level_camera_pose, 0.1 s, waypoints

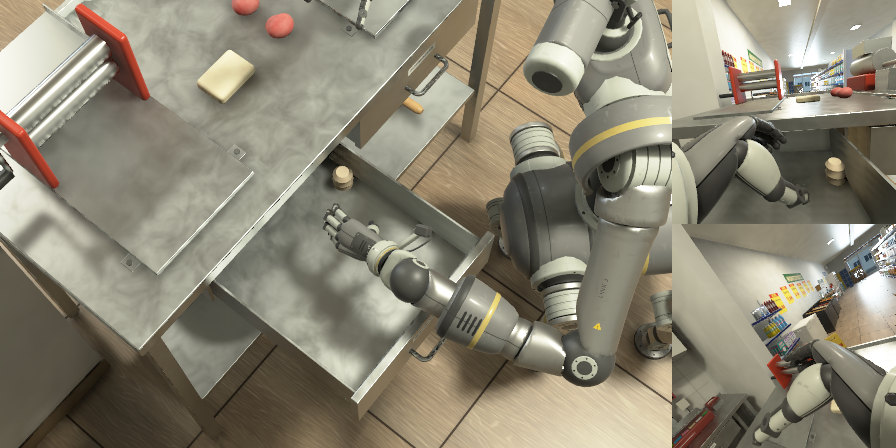R -50 1217 937, -56 21 -80, -83 -12 55, 81, tips 13 -10 103, 18 89 104, 3 90 105, -11 90 102, -24 88 86. L -28 1578 742, -9 70 70, 89 38 -26, 62, tips 13 -2 105, 18 -77 105, 3 -77 105, -10 -77 102, -23 -75 92. Camera 1704, -4 91 42, 100 4 0
R487804484444521420417488555081t500500500i500500500m500500500r500500500l500500500 L493894435491570570589538474062t500500500i500500500m500500500r500500500l500500500

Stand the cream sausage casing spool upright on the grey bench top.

L488902444510573568591521465062i500500501l499497500
